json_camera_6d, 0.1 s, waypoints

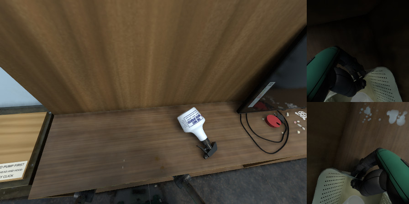R 50 309 782, -75 -20 63, 60 18 78, 2, tips 15 36 124, 23 54 125, 7 52 124, -10 43 56, -22 42 51. L -255 327 734, 53 -28 80, 76 -27 -59, 4, tips 15 -31 124, 25 -49 125, 5 -50 123, -10 -43 56, -22 -42 51. Base. Head -10 25. Camera 975, 9 -57 -82
{"right": {"position": [0.050, 0.309, 0.782], "rotation": [0.265, -0.964, 0.014, 0.603, 0.177, 0.778], "gripper": 0.002, "thumb": [0.015, 0.036, 0.124], "index": [0.023, 0.054, 0.125], "middle": [0.007, 0.052, 0.124], "ring": [-0.010, 0.043, 0.056], "little": [-0.022, 0.042, 0.051]}, "left": {"position": [-0.255, 0.327, 0.734], "rotation": [-0.382, -0.922, -0.069, 0.761, -0.271, -0.590], "gripper": 0.004, "thumb": [0.015, -0.031, 0.124], "index": [0.025, -0.049, 0.125], "middle": [0.005, -0.050, 0.123], "ring": [-0.010, -0.043, 0.056], "little": [-0.022, -0.042, 0.051]}, "base": [0.000, 0.000, 0.000], "head": [-0.174, 0.438]}

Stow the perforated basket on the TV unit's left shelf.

{"right": {"position": [0.047, 0.307, 0.781], "rotation": [0.265, -0.964, 0.007, 0.606, 0.172, 0.776], "gripper": 0.005, "thumb": [0.016, 0.035, 0.124], "index": [0.023, 0.055, 0.125], "middle": [0.007, 0.055, 0.124], "ring": [-0.010, 0.043, 0.056], "little": [-0.022, 0.042, 0.051]}, "left": {"position": [-0.255, 0.326, 0.733], "rotation": [-0.385, -0.920, -0.066, 0.757, -0.274, -0.593], "gripper": 0.007, "thumb": [0.016, -0.030, 0.124], "index": [0.025, -0.052, 0.125], "middle": [0.005, -0.052, 0.123], "ring": [-0.010, -0.043, 0.056], "little": [-0.021, -0.041, 0.052]}, "base": [0.000, 0.000, 0.000], "head": [-0.170, 0.439]}
